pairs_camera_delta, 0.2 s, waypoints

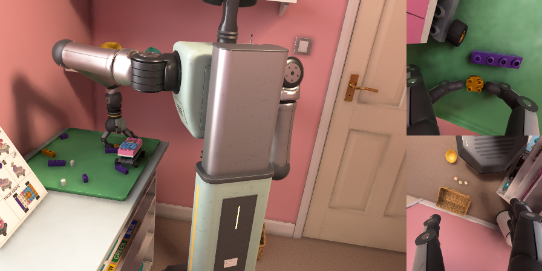R 74 93 1602, -9 92 39, -94 6 -34, 126, tips 0 -75 145, 23 74 147, 0 74 147, -23 74 147. L -391 52 1598, -3 91 42, -95 10 -29, 36, tips 0 28 129, 23 -100 132, 0 -26 130, -23 -102 129. Base. Camera 716, 9 -92 -39

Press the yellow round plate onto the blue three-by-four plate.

R: position x=+0 y=+0 z=+0 | L: position x=+0 y=+0 z=+0 rotation rx=+0.0 ry=+0.0 rz=-0.1 grip=-8 thumb thumb_x=+0 thumb_y=-4 thumb_z=+0 index index_x=+0 index_y=-3 index_z=-3 middle middle_x=+0 middle_y=+5 middle_z=+0 ring ring_x=+0 ring_y=+0 ring_z=+0 | base forward=+0 left=+0 turn_left=+0.0
